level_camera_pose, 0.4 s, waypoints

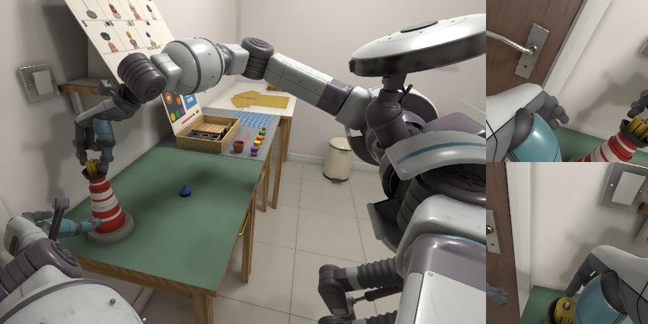R -369 332 573, -13 94 -31, -91 1 40, 29, tips 22 24 153, 22 92 154, 9 54 92. L -379 413 439, 4 50 86, 100 2 -6, 92, tips 21 -2 153, 30 -114 155, 6 -114 154. Base. Camera 1359, 2 49 87, 100 -3 0
R408583393487594469409501540029t500500500i500500500m500500500 L405603360504550586600502494092t500500500i500500500m500500500 B500500500

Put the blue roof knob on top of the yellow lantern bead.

R410575393488594469408501539032t500498500i500503500 L405603360504550586600502494091t500499500i500501500
